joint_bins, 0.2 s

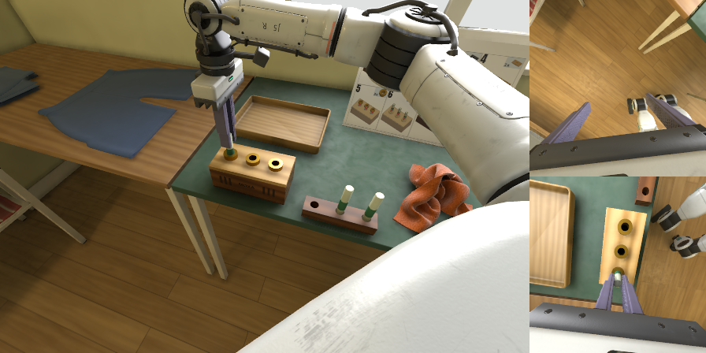R joints 95 29 -89 71 -87 94 1, 565 -185 936, 0 0 -100, -66 75 0, 17. L joints 107 64 -87 112 104 -104 50, 399 300 1013, 0 0 -100, 0 -100 0, 128. Torso joints 324. Base. Head -30 48. Camera 138 -39 1291, 58 -34 -74, -50 -87 0

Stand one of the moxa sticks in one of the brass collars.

128 127 128 128 128 129 128 75 128 128 128 128 128 128 128 255 128 128 128 128 128 128
